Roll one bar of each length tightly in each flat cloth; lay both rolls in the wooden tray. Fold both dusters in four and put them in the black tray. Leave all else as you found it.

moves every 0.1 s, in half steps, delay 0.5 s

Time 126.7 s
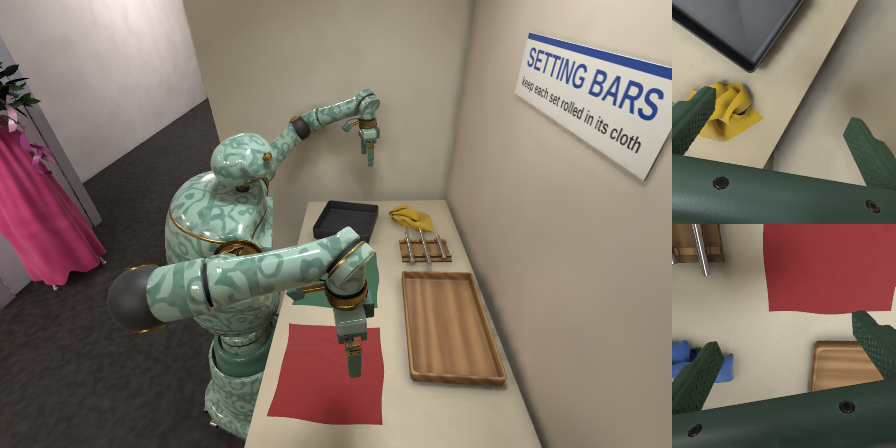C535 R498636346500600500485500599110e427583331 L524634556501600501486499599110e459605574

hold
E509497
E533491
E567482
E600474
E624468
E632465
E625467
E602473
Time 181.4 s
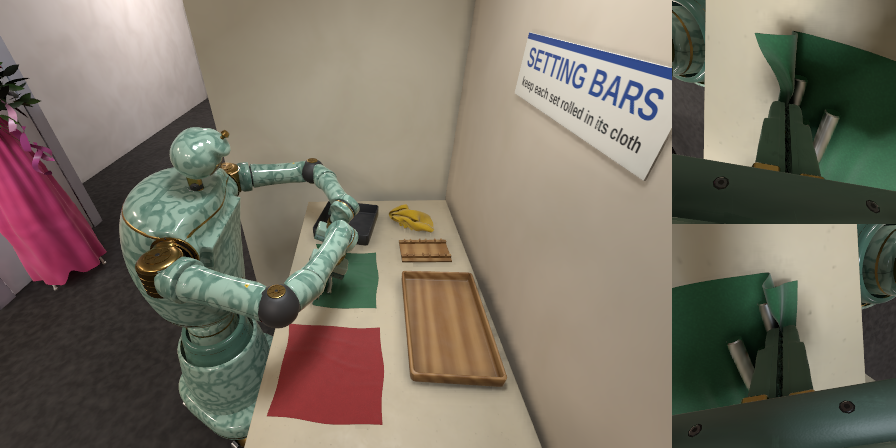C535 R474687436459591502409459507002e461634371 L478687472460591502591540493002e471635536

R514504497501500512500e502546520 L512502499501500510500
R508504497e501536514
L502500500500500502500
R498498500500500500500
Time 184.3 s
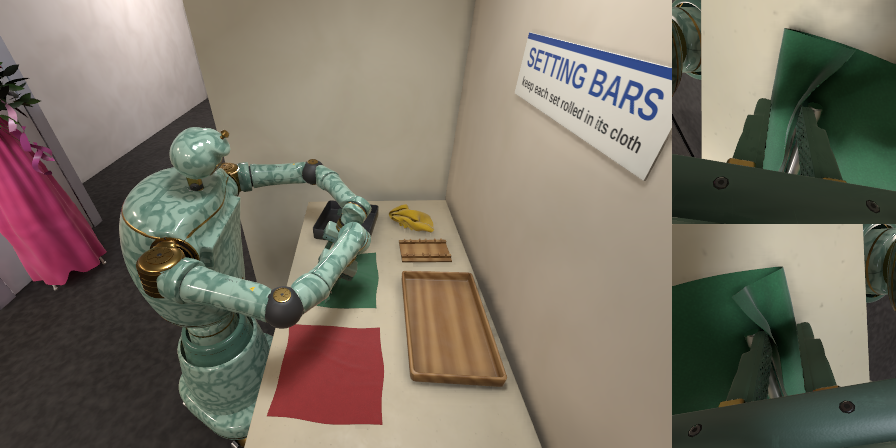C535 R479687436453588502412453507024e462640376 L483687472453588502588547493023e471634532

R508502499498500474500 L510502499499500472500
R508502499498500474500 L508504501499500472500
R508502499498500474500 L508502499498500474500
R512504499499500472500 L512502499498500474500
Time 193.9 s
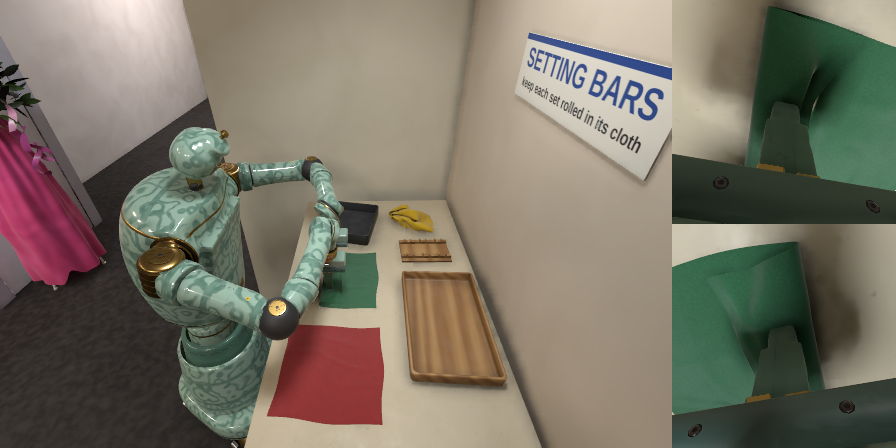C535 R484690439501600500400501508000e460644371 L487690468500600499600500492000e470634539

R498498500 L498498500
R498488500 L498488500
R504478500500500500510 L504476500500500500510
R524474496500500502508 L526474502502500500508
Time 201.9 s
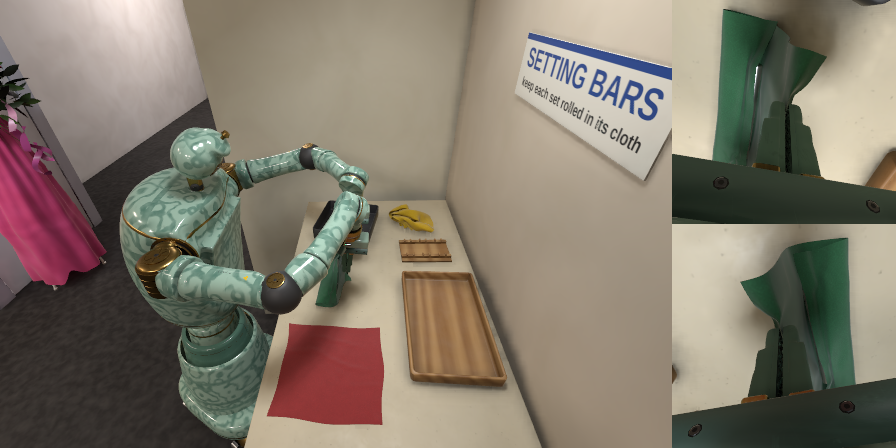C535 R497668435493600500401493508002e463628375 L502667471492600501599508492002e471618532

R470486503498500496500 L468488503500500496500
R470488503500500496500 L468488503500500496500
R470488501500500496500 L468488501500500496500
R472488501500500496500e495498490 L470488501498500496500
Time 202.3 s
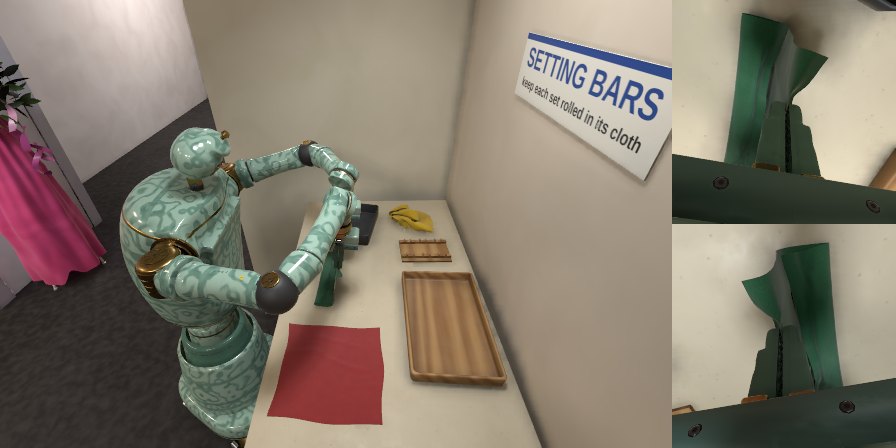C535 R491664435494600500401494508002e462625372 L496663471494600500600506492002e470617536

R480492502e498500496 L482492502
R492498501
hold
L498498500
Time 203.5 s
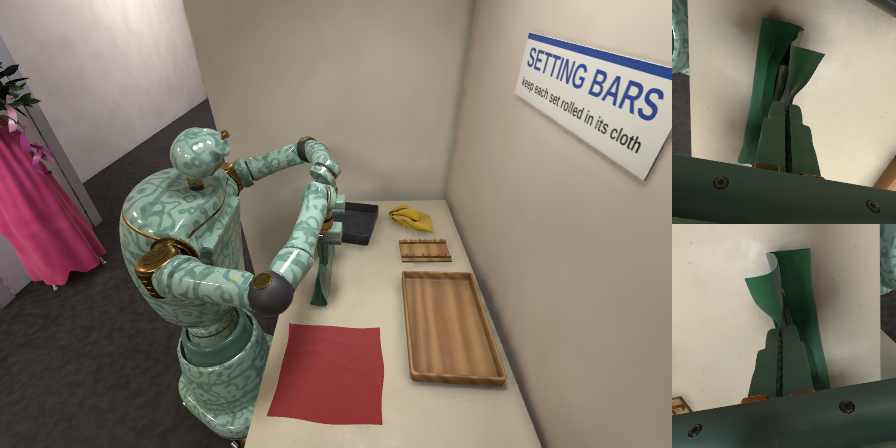C535 R482661436500600500400500508002e460621368 L486660472499600500600501492002e468615541

hold
R482502500 L482502500
R466506503 L464506503
R457508504 L455508504
R458508502 L457508504
R460510502 L458512502
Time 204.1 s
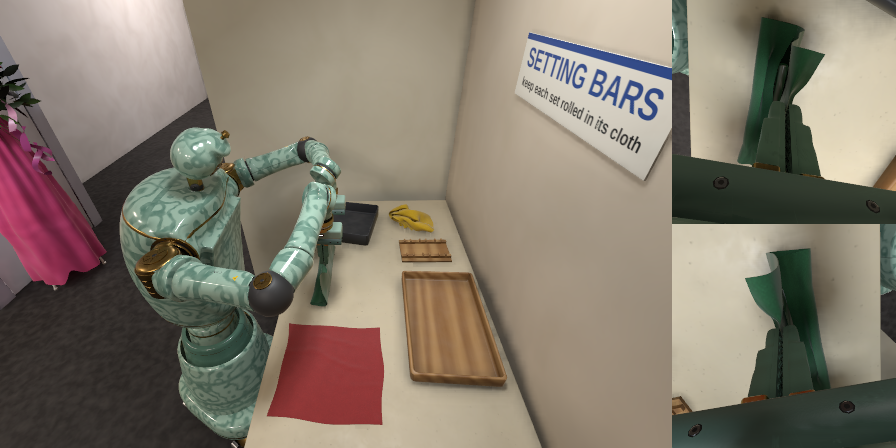C535 R482661436500600500400500508002e460621368 L486660472499600500600501492002e468615541

R460514502 L458514502
R461516505 L460516502
R464518503 L461520505
R464522503 L464522503
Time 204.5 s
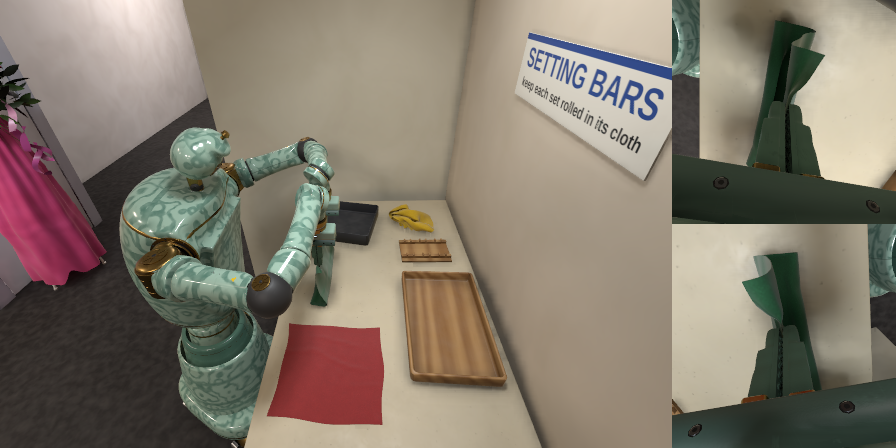C535 R476662436500600500400500508002e459621367 L480661472500600500600500492002e468616542

R466524501e500518498 L466524503
R468526501e502522504 L466526501
R470528503 L468530501
R472532503 L472532501
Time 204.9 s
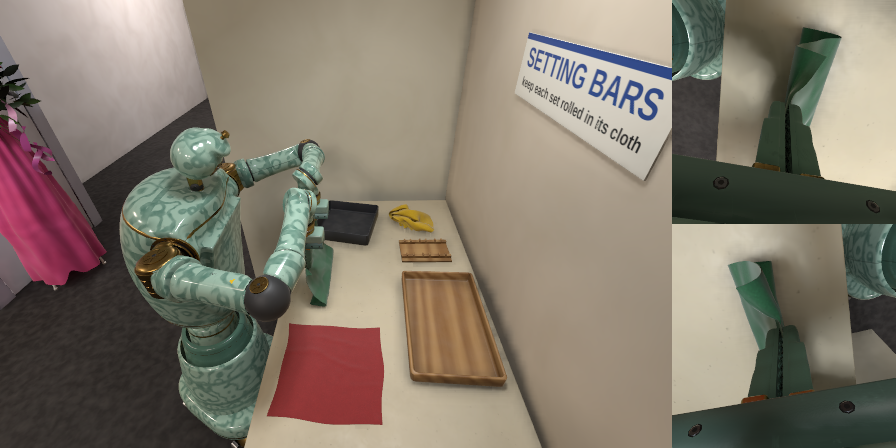C535 R467666437500600500400500508002e458622365 L471665472500600500600500492002e468620544

R474532502 L474534504
R478534500498500500500 L476536502
R480536500 L480536502
R482536500 L482536502
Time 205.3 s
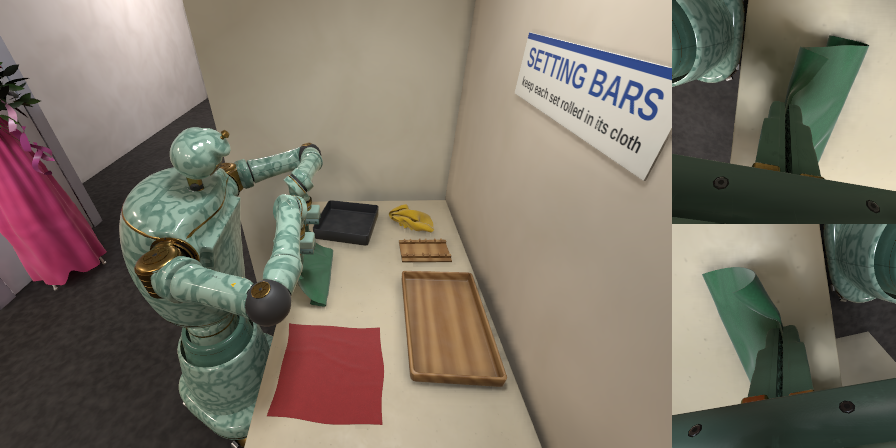C535 R461670437500600500400500508002e458625365 L464669473500600500600500492002e468623545

R484534501 L484536503
R490522501 L488522501
L494506499
hold
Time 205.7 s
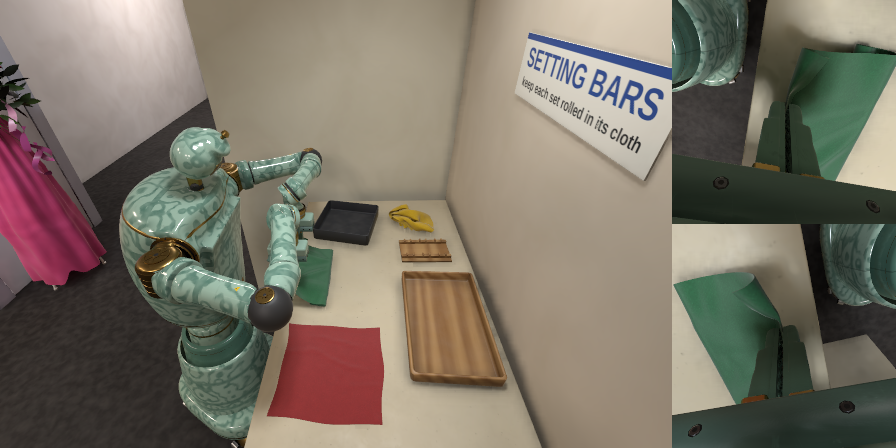C535 R456677437500600500400500508002e459629365 L459677473499600500600501492002e468628545

hold
L500500500
hold
hold
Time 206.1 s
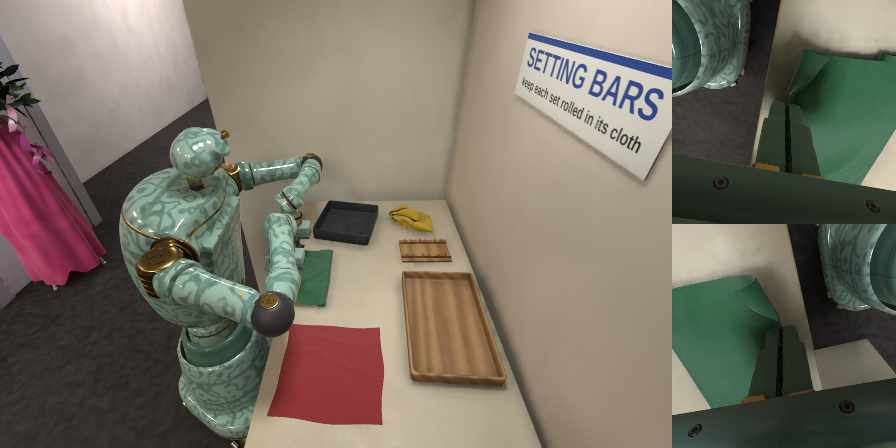C535 R453684438500600500400500508002e459634365 L456684473499600500600501492002e468633545

hold
hold
hold
hold
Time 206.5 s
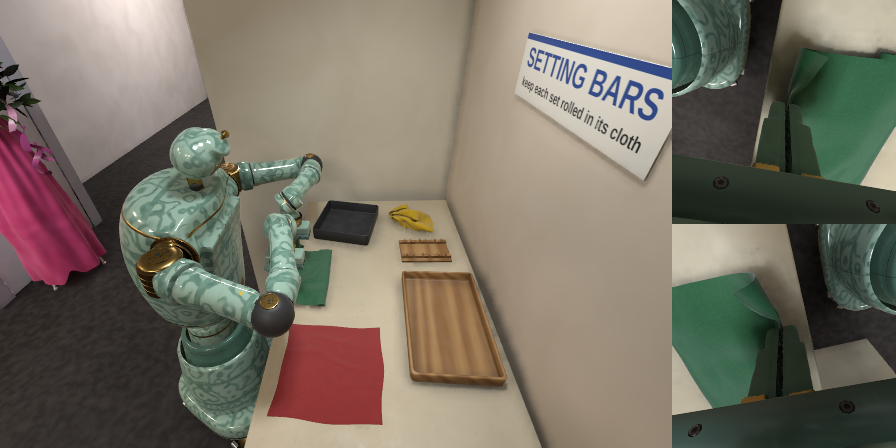C535 R453684438500600500400500508002e459634365 L456684473499600500600501492002e468633545

hold
hold
R498500500500500500510 L498498500502500500510
R498500500500500500508 L498500500502500500508
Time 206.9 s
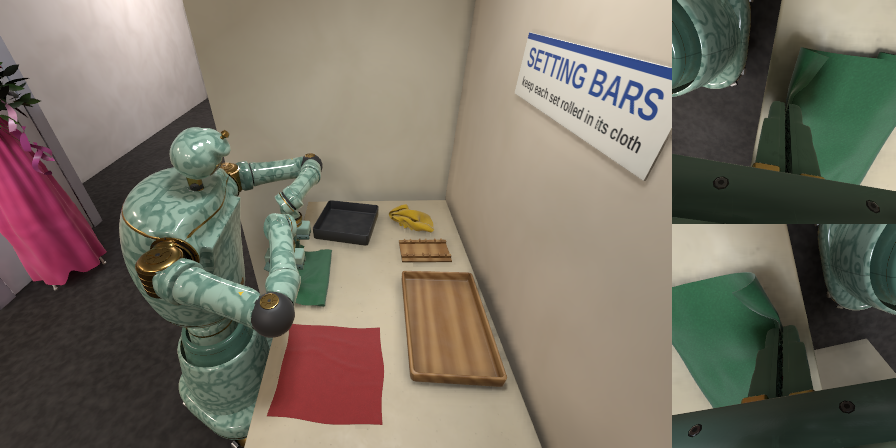C535 R453684438500600500400500508002e459634365 L456684473499600500600501492002e468633545

R498502500500500500510 L498502502500500500508
R498502500 L498502502
R498502502500500500518 L496502502500500500512
R496502500
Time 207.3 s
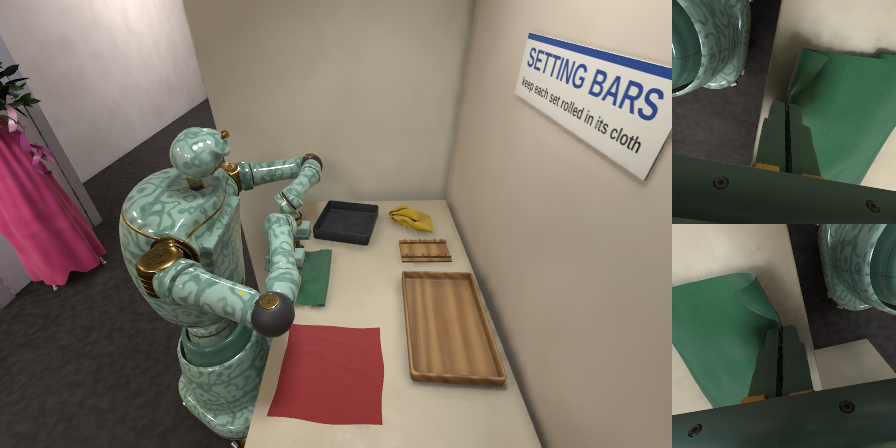C535 R453684438500600500400500508002e459634365 L456684473499600500600501492002e468633545

R496502500 L496502502
hold
L498500500
hold
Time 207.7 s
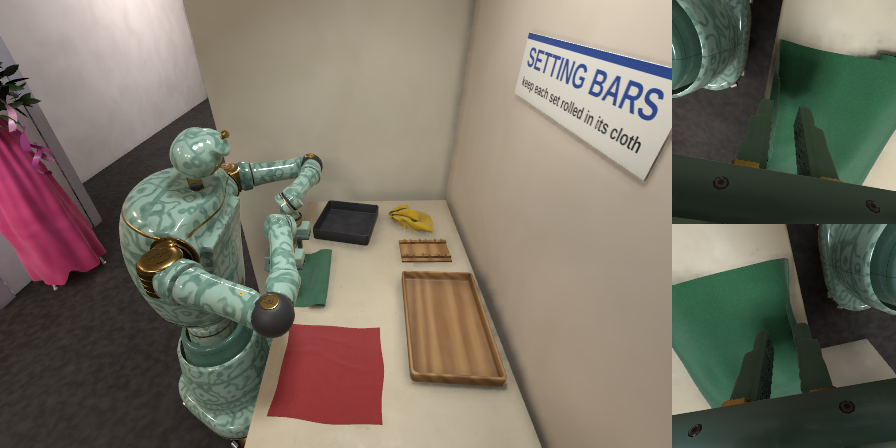C535 R453685438500600500400500508020e459634365 L455684474499600500600501492020e468633545

hold
hold
hold
R500482496500500500507 L498482500500500498507
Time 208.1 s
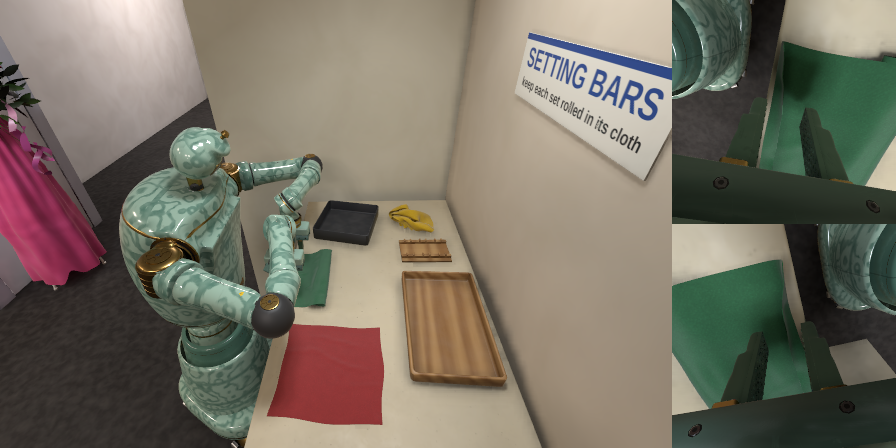C535 R452685438500600500400500508030e459635365 L455685474499600500600501492030e468634545

R501464490500500500516e497478492 L498466500500500498514
R511460471 L509462495
R521468450500500500510 L521468490500500502507
R531476428 L534478483
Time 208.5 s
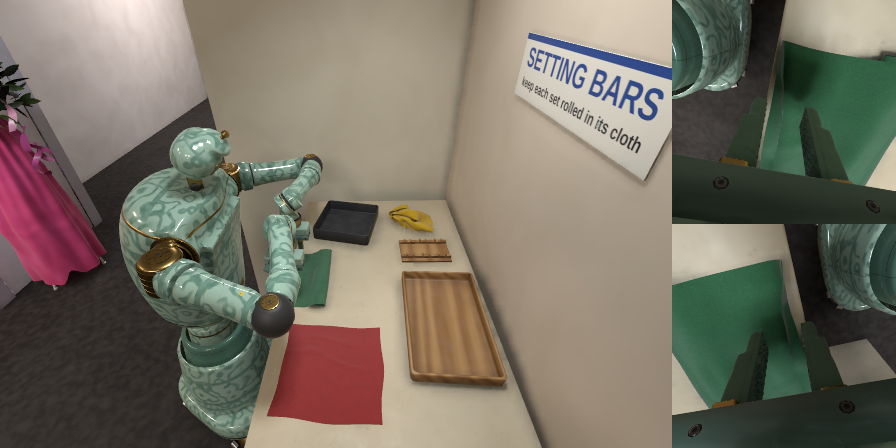C535 R452685438500600500400500508030e459635365 L455685474499600500600501492030e468634544

R536484417500500500510 L540484480500500500507
R538488411 L542488478
R540490413502500500507 L542492478500500500503
R536498433508500499500 L540496476
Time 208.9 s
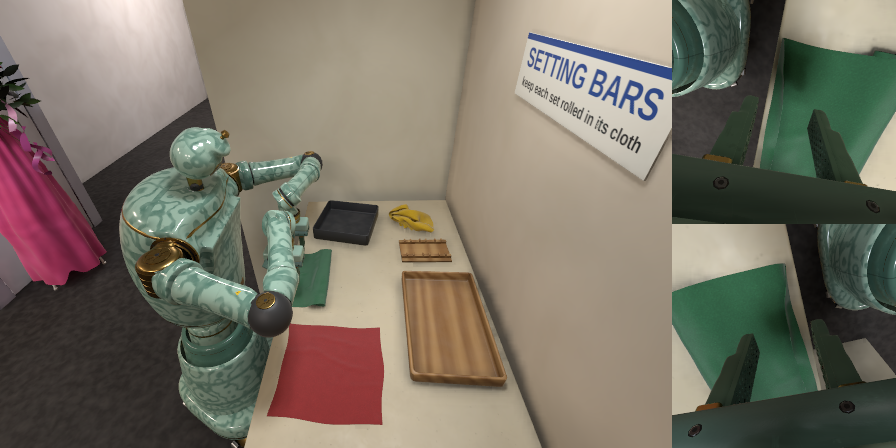C535 R453680435500600500400500508046e458631363 L455679473500600500600500492044e469630544

R530508457518500498504 L534500475
R524516476526500498500e451552463 L528506476
R521518488532500497505 L522510476
R518520496534500497500 L520512474
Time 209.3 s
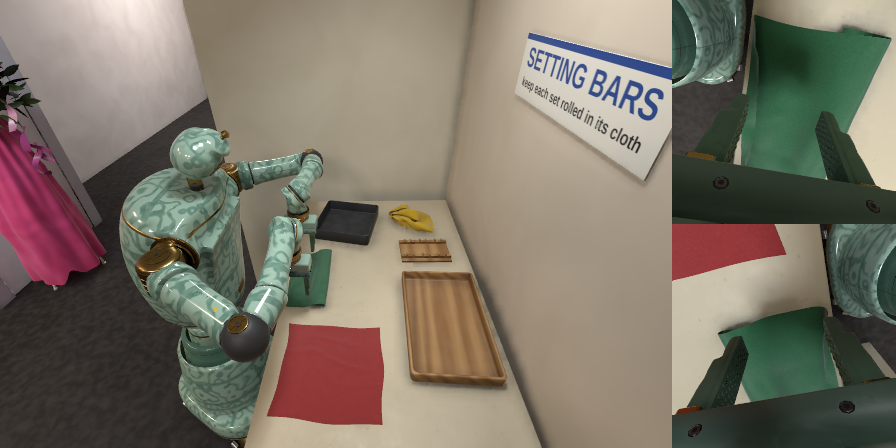C535 R461676419500600500400500508066e447630348 L463676469499600501600501492058e470627541

R518520496535502495504 L520512474498500498504
R520518496535502495500 L522512474
R520518498535500495504 L522512474
R518518496536500497500 L520512474
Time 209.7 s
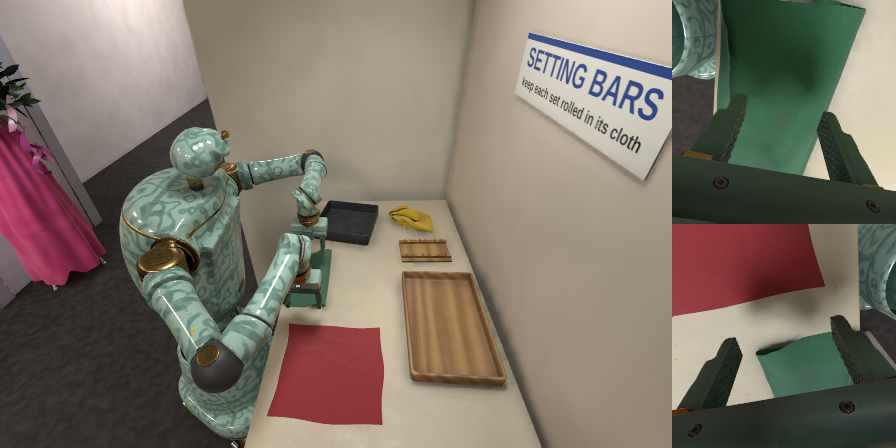C535 R468677408500599513400499508077e436637337 L471676464499600501600501492061e471626536

R518516496534502497500 L518510476
R512508497520502496500 L511506485
hold
hold
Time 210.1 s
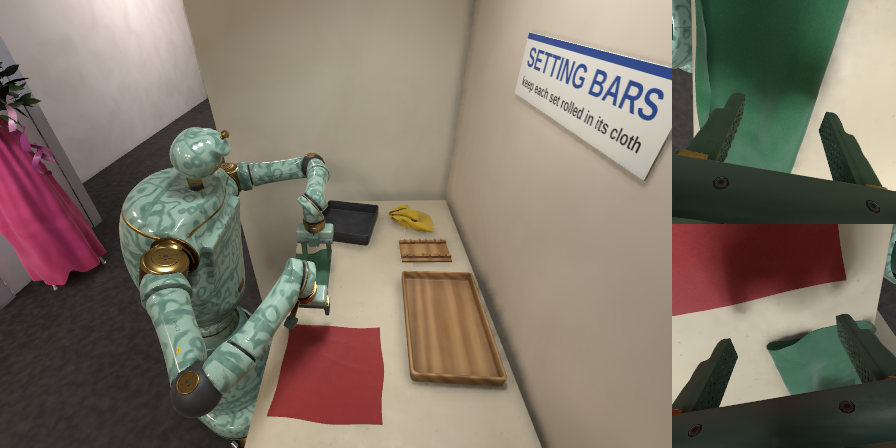C535 R473681407502592540400498508090e424647331 L477679458499600500600501492065e472628529

R498500502500500500500
R498500500
L498504500
L492528499
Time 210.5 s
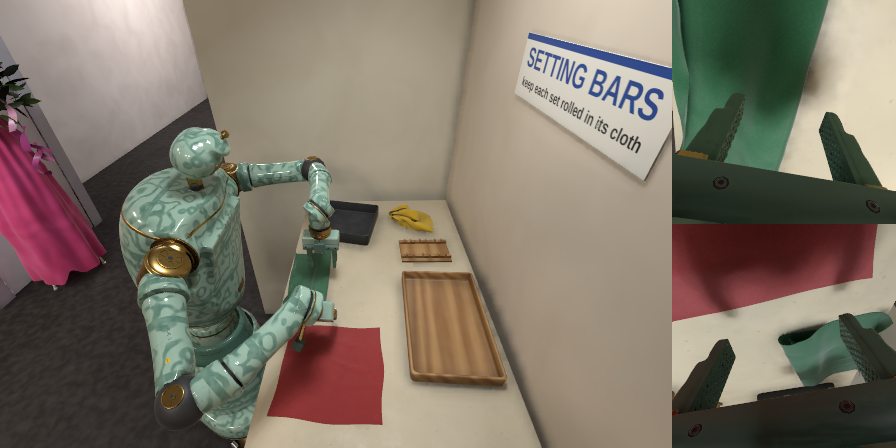C535 R476684407503582557400499508090e419650329 L480681454499600500600501492065e472628526

L486550499
L490546499
L496530500
L498520500
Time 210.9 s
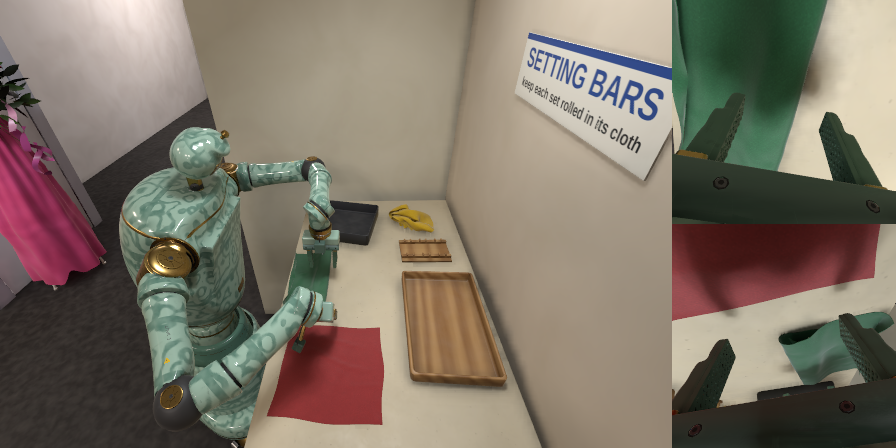C535 R476684407503582557400499508090e419650329 L480681454500600500600500492065e472629526

L498518500
hold
L498504500
hold
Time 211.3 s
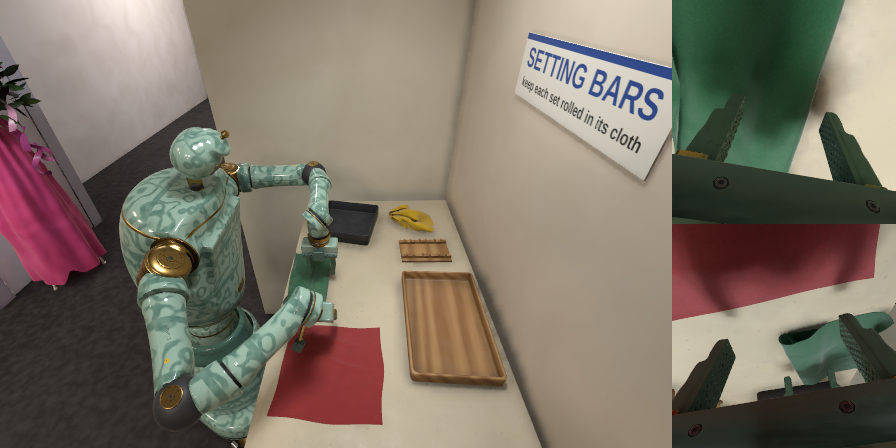C535 R476684407503582557400499508090e419650329 L478689454499600500600501492065e472634526

hold
L500498500500500500497
hold
L498498500500500500497
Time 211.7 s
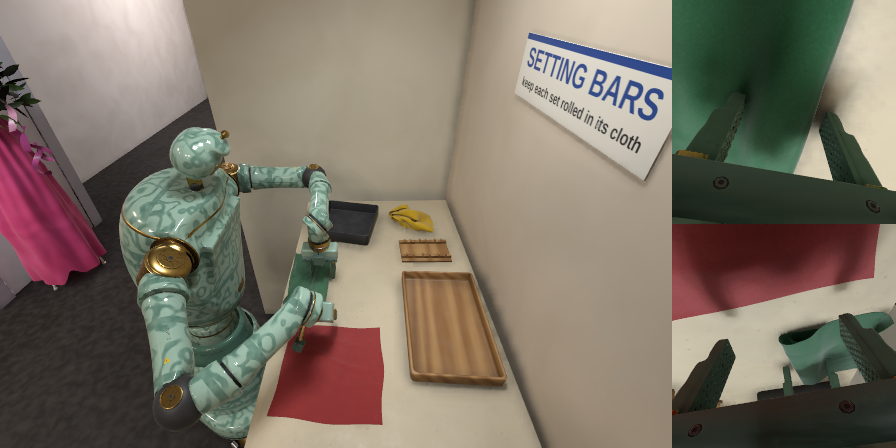C535 R476684407503582557400499508090e419650329 L478693454500600500600500492065e472636526

hold
L500500502500500500497
L500500502
L500498500500500500497
L498498500
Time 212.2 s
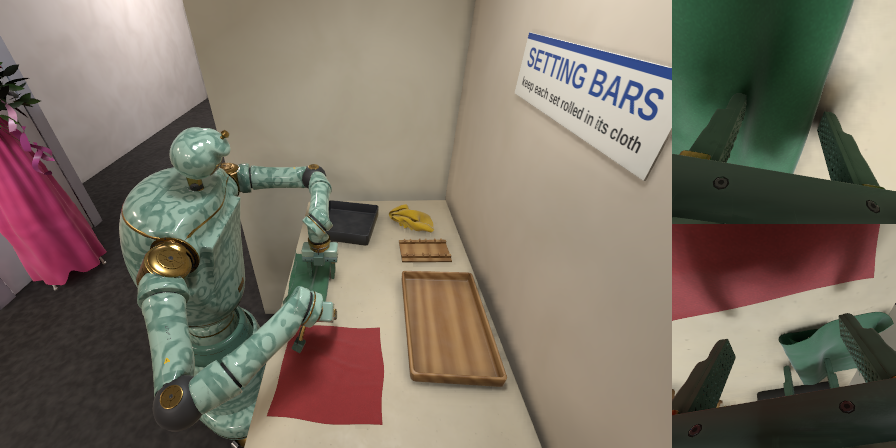C535 R476684407503582557400499508090e419650329 L478693454500600500600500492059e472636526

L498498500500500500497
hold
L500500500500500500497
hold
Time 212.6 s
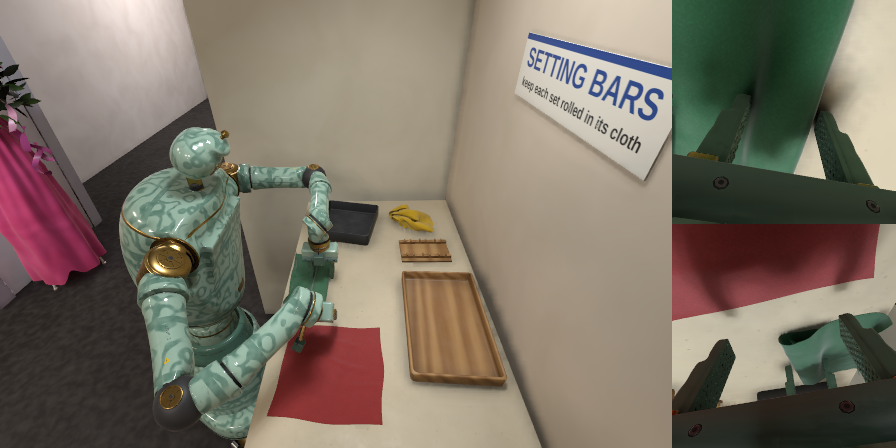C535 R476684407503582557400499508090e419650329 L478693454499600500600501492056e472636526

L498500500500500500497
hold
L500498500500500500497
hold
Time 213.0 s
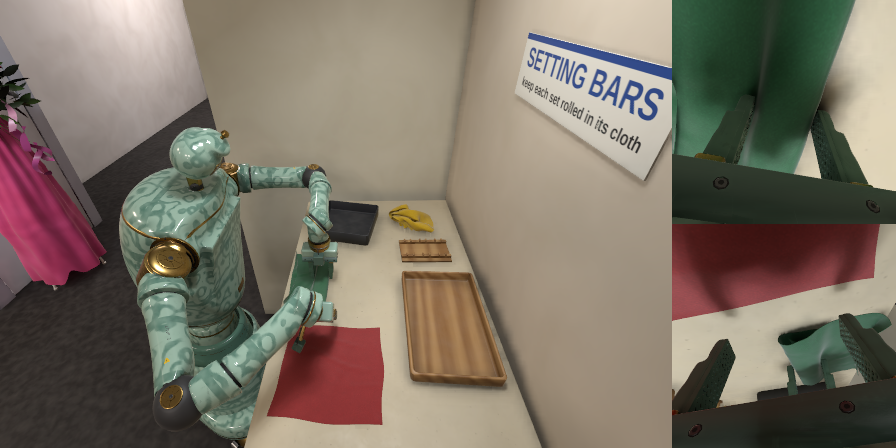C535 R476684407503582557400499508090e419650329 L478692454499600500600501492050e472636526

L498500502500500500497
hold
hold
hold
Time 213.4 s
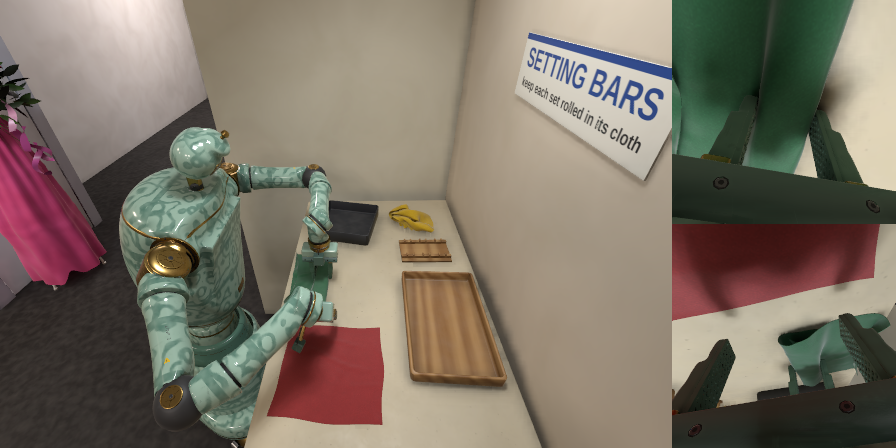C535 R476684407503582557400499508090e419650329 L478693454499600500600501492045e472636526

hold
L500492500500500500494
L502486500
L504480498500500498494
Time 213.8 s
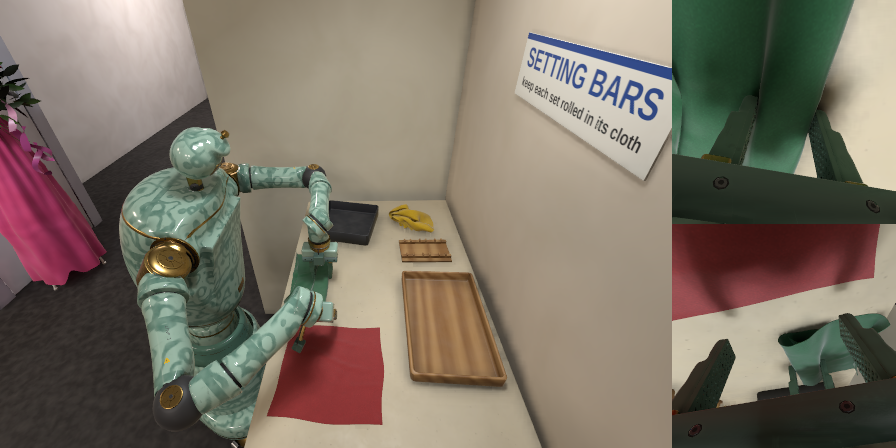C535 R476684407503582557400499508090e419650329 L478692454499600500600501492045e472636526

L506476499
L514466497
L524456498
L530448499
L532448499500500500500
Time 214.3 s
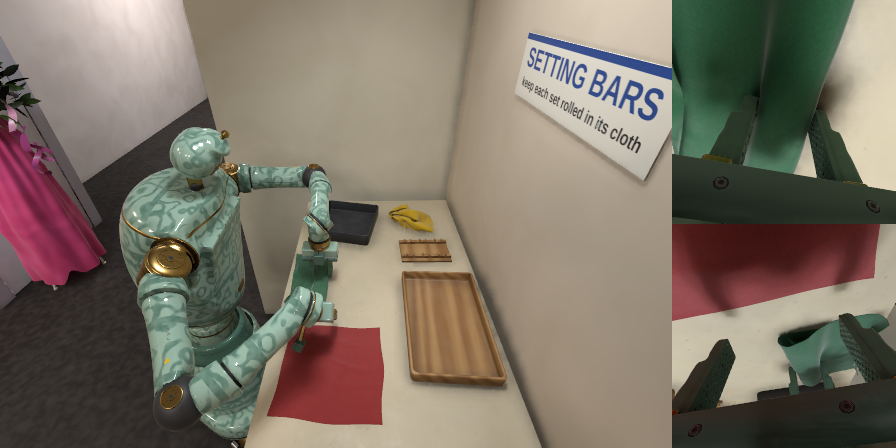C535 R476684407503582557400499508090e419650329 L479691454499600500600501492044e472635526

L534454497
L538458497500500500504
L543464496
L545468496
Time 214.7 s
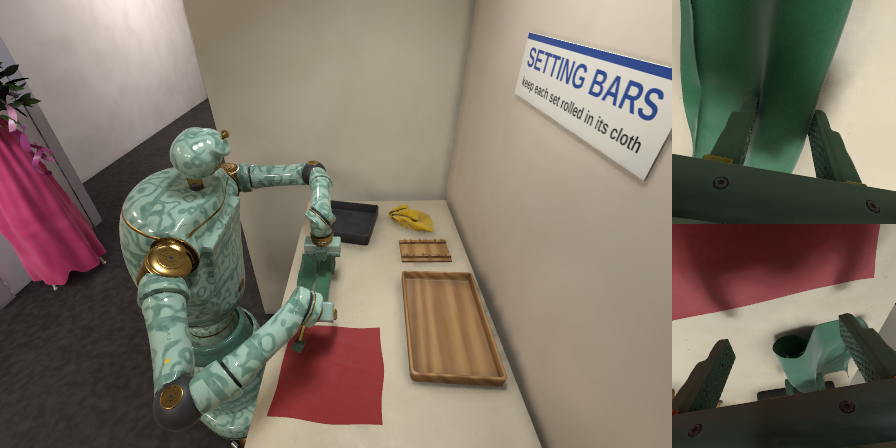C535 R476684407503582557400499508090e419650329 L483684453500600500600501492043e472629525

L547472496
L547472496
L547472496
L547470496
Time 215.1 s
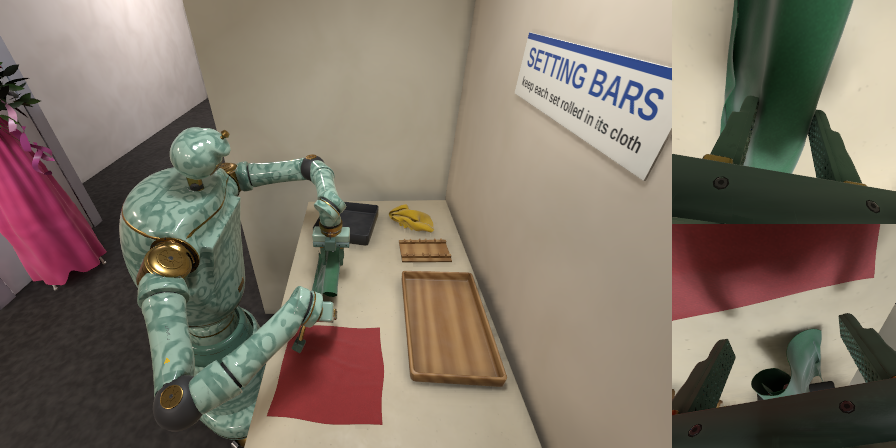C535 R476684407503582557400499508090e419650329 L489677453499600500600501492043e472625523

L547470496
L547472496
L549472496
L545480496500500498494
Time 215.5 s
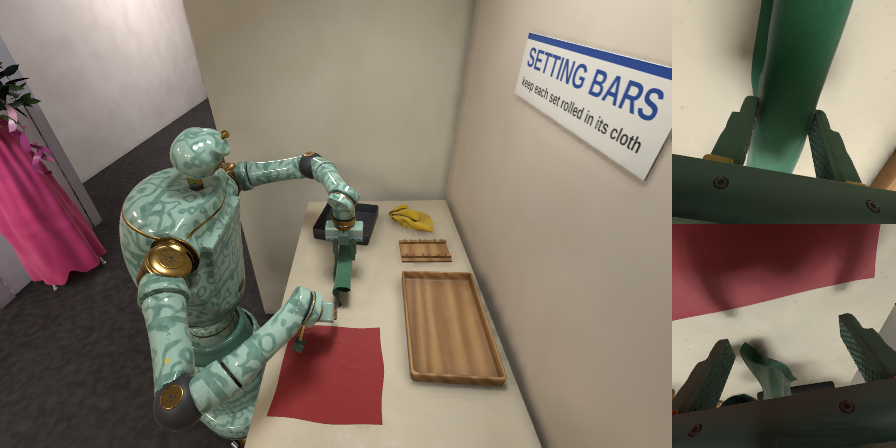C535 R476684407503582557400499508090e419650329 L501670452499600500600501492043e472620517

L526492496
L508498499500500498494
hold
L498498500500500500494
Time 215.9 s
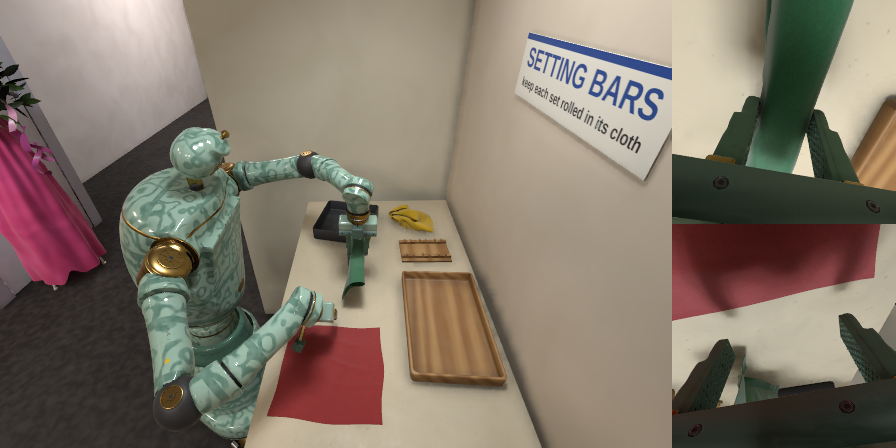C535 R476684407503582557400499508090e419650329 L510666451499600500600501492037e471617512

hold
L498500500500500500494
hold
L500498502500500500495
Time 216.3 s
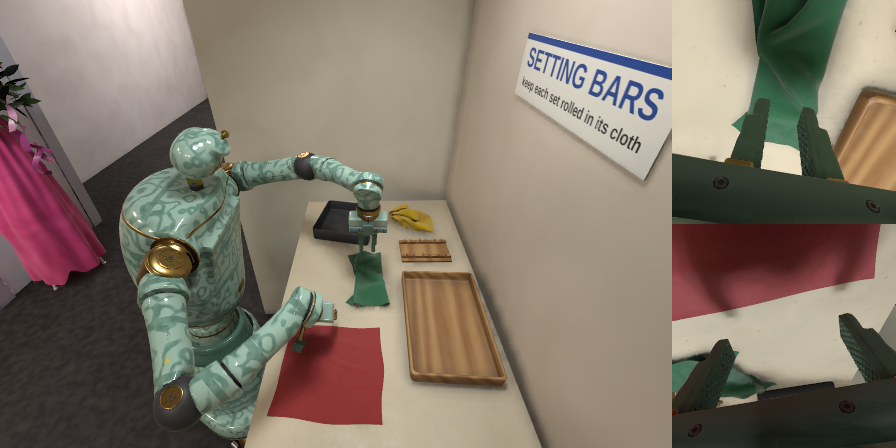C535 R476684407503582557400499508090e419650329 L516663451499600500600501492025e470615506

hold
L498498500500500500497
hold
R504500500500500500504 L498500504500500500507
